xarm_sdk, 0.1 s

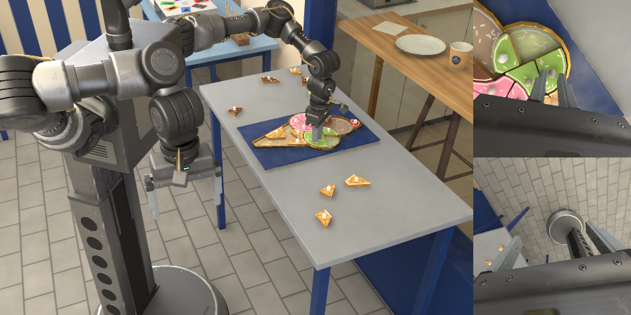R 410 -379 1285, 0 0 -100, -77 -64 0, 110. L 478 478 895, 0 1 -100, -20 -98 -1, 20. Base. Camera 778 -1008 1945, -30 73 -61, 93 36 -3
right.set_servo_cartesian([410.3, -379.3, 1284.8, 179.8, 0.0, -50.5])
right.set_gripper_position(850)
left.set_servo_cartesian([478.1, 478.0, 895.1, -179.6, -0.1, -11.6])
left.set_gripper_position(151)
base.move(0.0, 0.0, 0.0)

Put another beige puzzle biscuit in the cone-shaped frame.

right.set_servo_cartesian([410.1, -379.4, 1284.8, 179.8, 0.0, -50.5])
left.set_servo_cartesian([487.1, 468.5, 914.9, -179.6, -0.1, -11.6])
base.move(0.1, 0.0, 0.0)
